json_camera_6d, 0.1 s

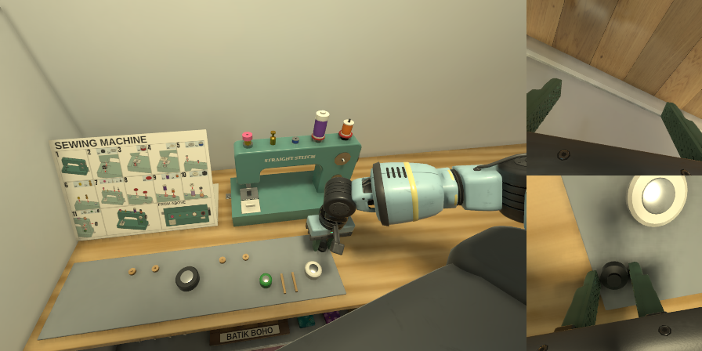R 172 202 663, -1 73 68, -99 9 -11, 33. L -318 909 516, -12 74 67, 37 65 -66, 110. Base. Head -22 43. Camera 1389, 0 -73 -68
{"right": {"position": [0.172, 0.202, 0.663], "rotation": [0.137, 0.678, -0.722, -0.991, 0.089, -0.105], "gripper": 0.033}, "left": {"position": [-0.318, 0.909, 0.516], "rotation": [0.922, -0.167, 0.349, 0.369, 0.655, -0.660], "gripper": 0.110}, "base": [0.000, 0.000, 0.000], "head": [-0.385, 0.751]}

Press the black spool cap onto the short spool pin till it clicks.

{"right": {"position": [0.172, 0.201, 0.662], "rotation": [0.137, 0.678, -0.722, -0.991, 0.088, -0.105], "gripper": 0.018}, "left": {"position": [-0.318, 0.909, 0.516], "rotation": [0.922, -0.167, 0.349, 0.369, 0.655, -0.660], "gripper": 0.110}, "base": [0.000, 0.000, 0.000], "head": [-0.385, 0.751]}
